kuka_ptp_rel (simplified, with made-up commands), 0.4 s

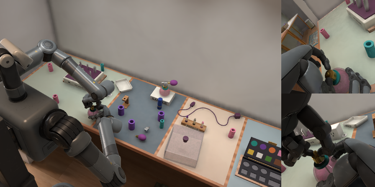R joints 6 39 -43 113 66 -25 36, 451 24 31, -22 86 -46, 97 24 -2, 62, tips 17 8 124, 27 86 125, 6 87 125, -14 43 56. L joints 89 25 -97 99 99 -101 -161, 447 29 76, 1 0 -100, 32 -95 0, 9, tips 17 -28 108, 25 -62 110, 6 -45 64, -14 -43 56. Torso joints 668. Base. Camera -326 -801 1230, 61 40 -68, 56 -83 3

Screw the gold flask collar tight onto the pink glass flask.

R: GRIP(47.0)
L: PTP_REL {A1 -1.09, A2 -0.15, A3 1.57, A4 -2.69, A5 3.11, A6 -0.35, A7 4.70}
L: GRIP(15.7)
L: SET_thumb({thumb_x -0.6, thumb_y 7.0, thumb_z 0.8})
L: SET_index({index_x 0.6, index_y -7.6, index_z 1.0})
L: SET_middle({middle_x 0.0, middle_y 0.0, middle_z 1.1})
L: SET_ring({ring_x 0.0, ring_y 0.6, ring_z 1.0})
